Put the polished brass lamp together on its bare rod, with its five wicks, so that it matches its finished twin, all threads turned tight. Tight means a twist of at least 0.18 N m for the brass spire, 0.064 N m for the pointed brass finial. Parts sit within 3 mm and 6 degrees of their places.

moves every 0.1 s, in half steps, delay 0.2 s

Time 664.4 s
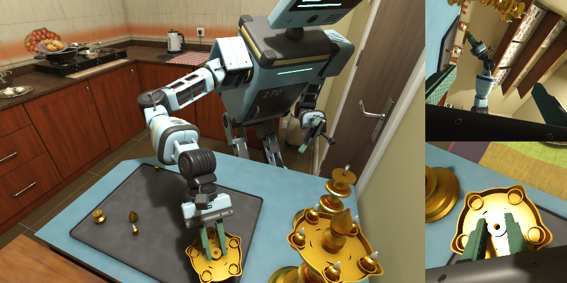C535 R503625316520577439405500469026e452578416 L590615421444479420524403508110e634643539

R565442558
R567442559
R570442554
R574438547e523500471
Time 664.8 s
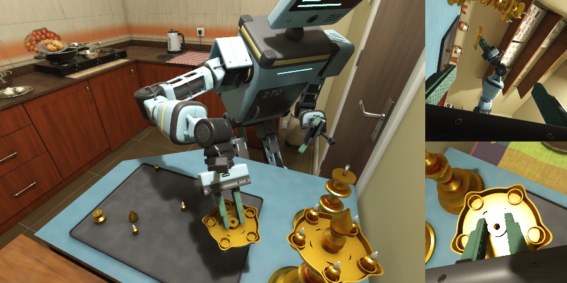C535 R515610326520577439405500468026e451574416 L590615421444479420524403508110e634643539

R577436534e538502457
R580434522
R583432509
R584432497
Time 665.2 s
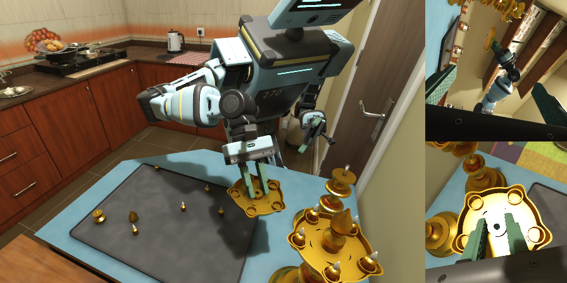C535 R530598336521577439405500468026e455574411 L590615421444479420524403508110e634643539

R584434490
R582440489
R580452496
R578466504
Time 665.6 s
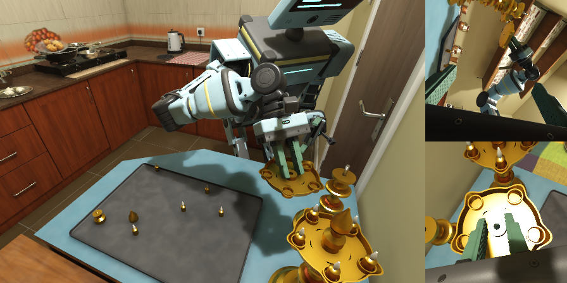C535 R548583336521577440405500468026e472575397 L590615421444479420524403508110e634643539

R573482512
R566494516
R561502519
R557506520
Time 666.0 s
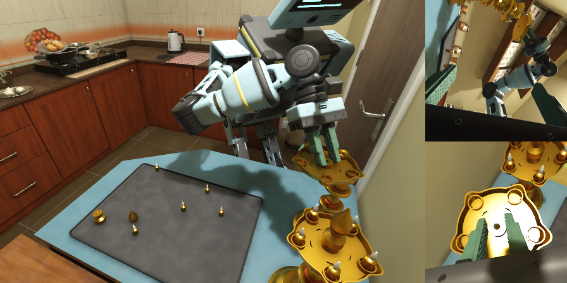C535 R564576337521577439405500468026e488572389 L590615421444479420524403508110e634643539

R548506518
R539502515
R523500508
hold
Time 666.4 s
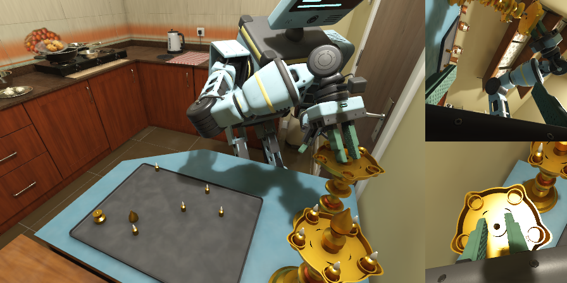C535 R577577341521577439405500468026e498573386 L590615421444479420524403508110e634643539

hold
hold
R500500500
R498504501
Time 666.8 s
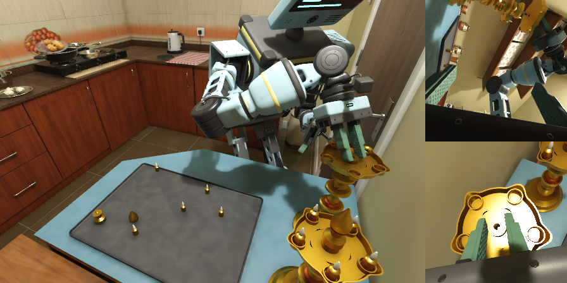C535 R579578342521577439405500468026e501573386 L590615421444479420524403508110e634643539

R498508501
R498508501
R500508500
R501508502
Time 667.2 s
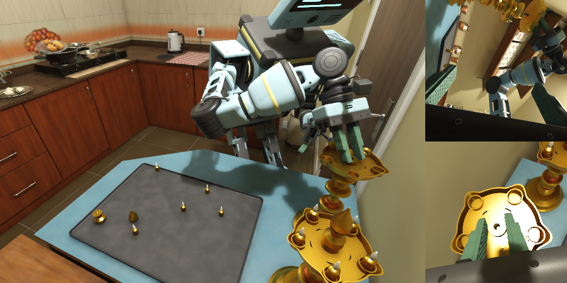C535 R579579342521577439405500468026e500573386 L590615421444479420524403508110e634643539

R501506502
hold
hold
hold
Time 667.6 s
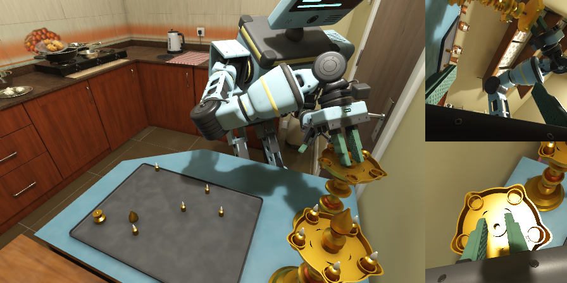C535 R579581342521577439405500468026e500575386 L590615421444479420524403508110e634643539

R498512501
R498526501
R500528500
R500520500
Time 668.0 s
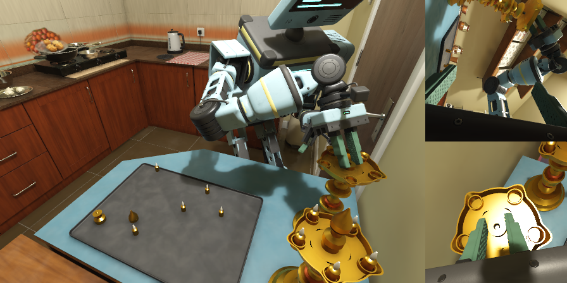C535 R579583342521577439405500468026e499575386 L590615421444479420524403508110e634643539

R500512500
hold
R500500500
hold
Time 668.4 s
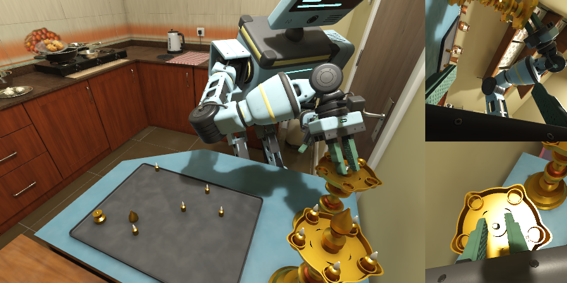C535 R579587342521577439405500468026e498578387 L590615421444479420524403508110e634643539

R500502500500500500527
hold
hold
R500500500
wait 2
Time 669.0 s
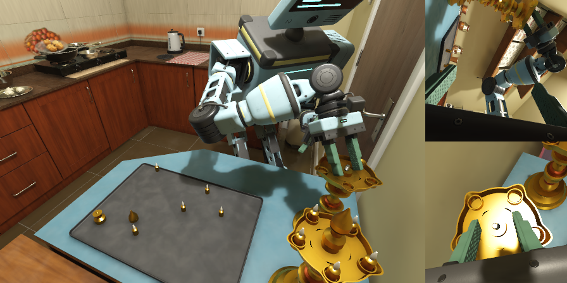C535 R579587342521577439405500468053e498578387 L590615421444479420524403508110e634643539

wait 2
R500496500
R499482504e499482498
R496462509e501474496
R486440516502502501500
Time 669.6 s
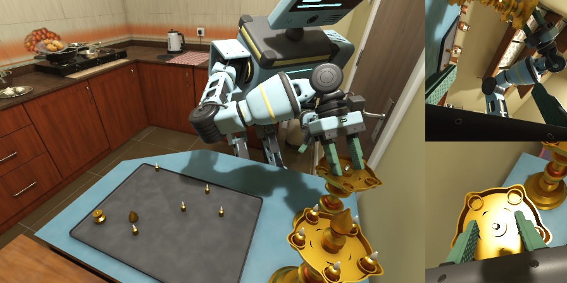C535 R579587342521577439405500468053e498578387 L590615421444479420524403508110e634643539

R472434518504504501500
R440462516506506500500
R409504509510508499500
R394528505513510501500
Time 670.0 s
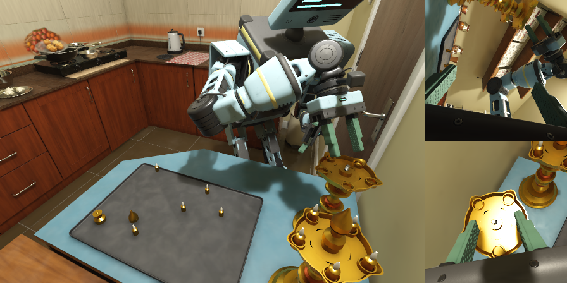C535 R575575345520578440405501470053e498571386 L590615421444479420524403508110e634643539

R394538505515510500500
R396540506515510500500
R396540506513512501500
R394538505513512501500
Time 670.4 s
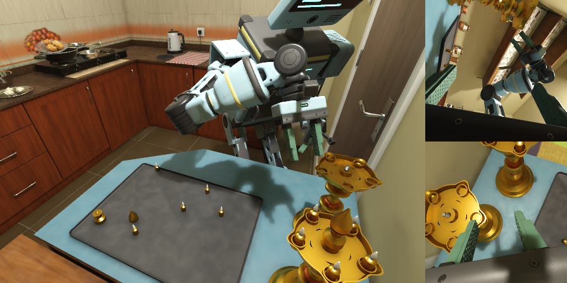C535 R552581346515583447403503477053e481573392 L590615421444479420524403508110e634643539

R396538505515512500500
R396538505515512500500
R396538506515510500500
R394538507515510500500
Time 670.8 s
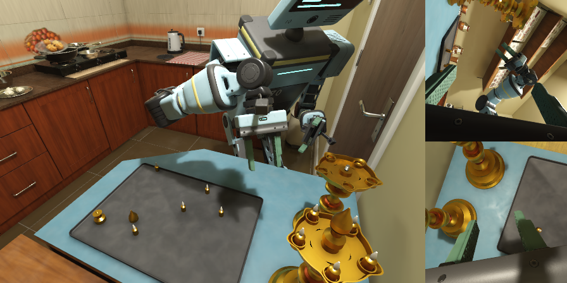C535 R530589347511588454401505486053e463574403 L590615421444479420524403508110e634643539

R394538505513512501500
R396538505513512501500
R396538506515512500500
R398538506515510500500
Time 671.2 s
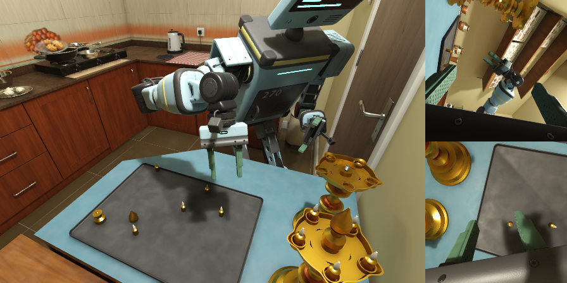C535 R507598348507592462400506495053e449570417 L590615421444479420524403508110e634643539

R396538505513510501500
R396538505513512501500
R396538505513512501500
R396538505515512500500
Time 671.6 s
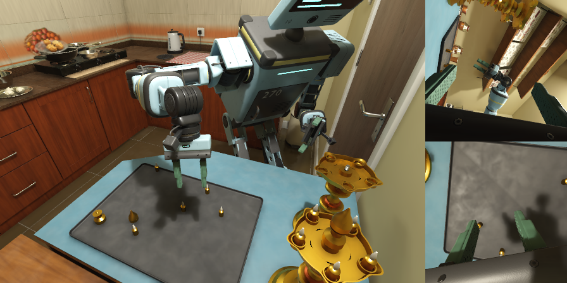C535 R484606349504596472400505504053e441562429 L590615421444479420524403508110e634643539

R396536506515512500500
R396538505513510501500
R396538505513510501500
R396538505513512501500
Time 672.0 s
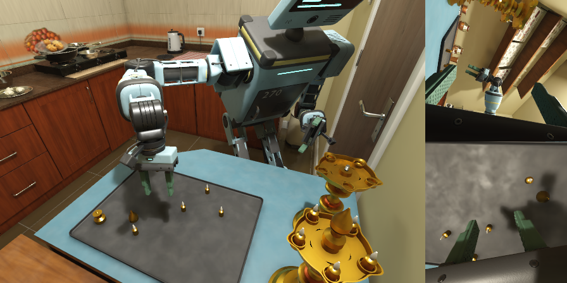C535 R461614351502598482401504513053e439557435 L590615421444479420524403508110e634643539

R398538506513512501500
R396538506513510501500
R400536504511510501500
R403532503511508501500
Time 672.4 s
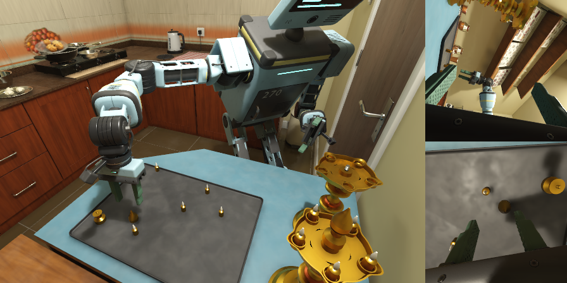C535 R439623352501600491402503521053e439558434 L590615421444479420524403508110e634643539

R412530502509508502500
R430524502506506500500
R451516501504504501500
R473508501
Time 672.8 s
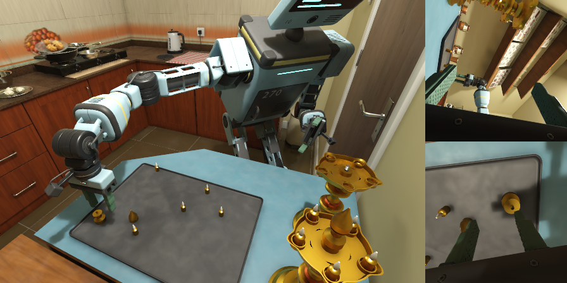C535 R419630353501600499404501528053e442566427 L590615421444479420524403508110e634643539

hold
hold
hold
R499516498
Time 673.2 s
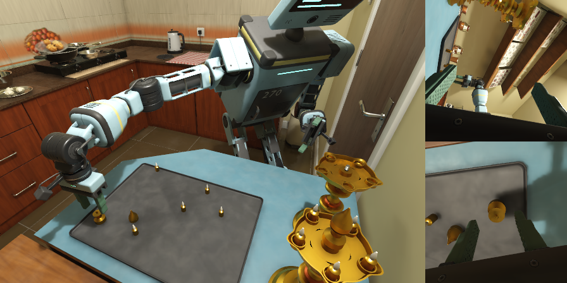C535 R414631353501600500404500528053e445570423 L590615421444479420524403508110e634643539

R499536498
R499554498
R499558498
R499548498
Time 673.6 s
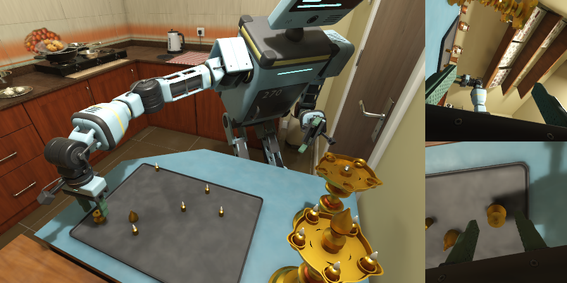C535 R414636353500600500404500528053e446571423 L590615421444479420524403508110e634643539

R500534500
R500518500
hold
hold
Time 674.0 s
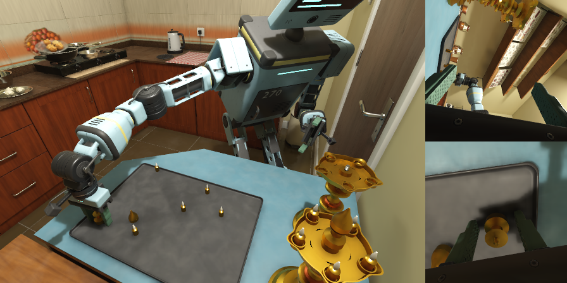C535 R414646353500600501404500528053e448576420 L590615421444479420524403508110e634643539

hold
R500500500500500500460
R500500500500500500460
R500498500500500500460
R500498500500500500464
